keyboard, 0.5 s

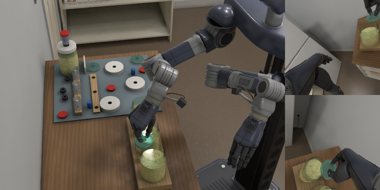R 3 1083 968, -1 100 0, -72 0 -70, 5, tips 15 33 124, 16 62 125, 6 45 63, -10 43 56, -22 42 51. L 323 1075 892, 1 100 0, 61 0 79, 96, tips 15 12 123, 21 -106 124, 4 -106 125, -13 -107 122, -28 -104 102. Base. Camera 2158, 0 67 74, 100 0 0

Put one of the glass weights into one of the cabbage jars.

R> d30 f12 s20 x5
